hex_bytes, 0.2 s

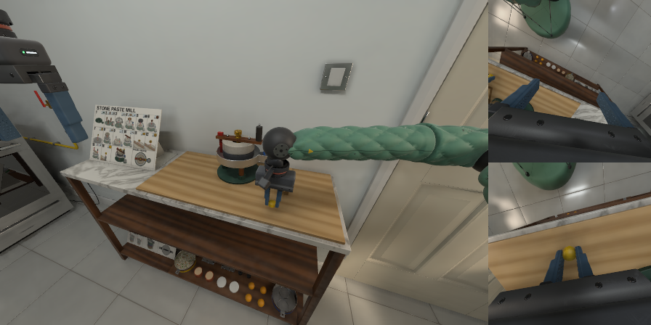R 93 385 394, 0 100 0, -95 0 31, 23. L -324 92 248, 0 100 0, -100 0 6, 110. Camera 446, 0 51 86, 100 0 0

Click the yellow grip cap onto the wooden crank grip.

6F188C619800800800FF0800800800800800800000
